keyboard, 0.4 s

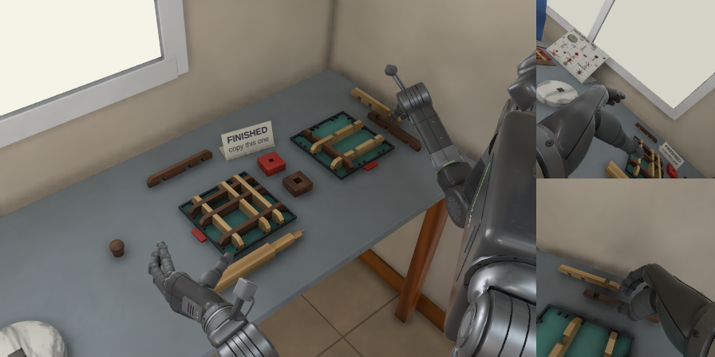R 391 987 1294, -30 88 38, 78 0 62, 18, tips 15 30 124, 24 63 125, 6 63 125, -10 40 66, -21 39 60. L -113 779 620, 2 22 97, 99 13 -5, 96, tips 15 12 123, 21 -106 124, 4 -106 125, -13 -107 122, -28 -104 102. Base. Camera 1057, 1 69 72, 100 -2 0

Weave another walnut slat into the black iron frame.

R> d1 f40 s1 z7 thumb 0 -3 0 index 0 3 0 middle 0 4 0
